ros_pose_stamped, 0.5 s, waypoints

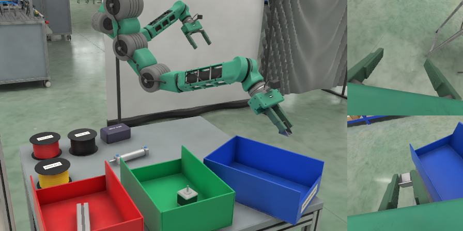R 477 -764 141, 44 -65 -62, -83 -56 0, 27. L 447 287 195, 44 -54 -72, -83 -56 -8, 104. Base. Camera -54 -1763 612, 16 91 -37, 99 -16 2
right_pose: {position: {x: 0.4769, y: -0.7643, z: 0.1411}, orientation: {x: 0.794, y: -0.423, z: 0.386, w: 0.204}}
right_gripper: {position: 0.0270}
left_pose: {position: {x: 0.4470, y: 0.2868, z: 0.1947}, orientation: {x: 0.811, y: -0.448, z: 0.348, w: 0.143}}
left_gripper: {position: 0.1040}
base: {forward: 0.0000, left: 0.0000, turn_left: 0.000}

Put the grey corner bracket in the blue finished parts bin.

right_pose: {position: {x: 0.4058, y: -0.9015, z: 0.1225}, orientation: {x: 0.741, y: -0.509, z: 0.359, w: 0.249}}
right_gripper: {position: 0.0000}
left_pose: {position: {x: 0.4466, y: 0.2866, z: 0.1943}, orientation: {x: 0.811, y: -0.448, z: 0.348, w: 0.143}}
base: {forward: -0.0001, left: 0.0000, turn_left: 0.000}
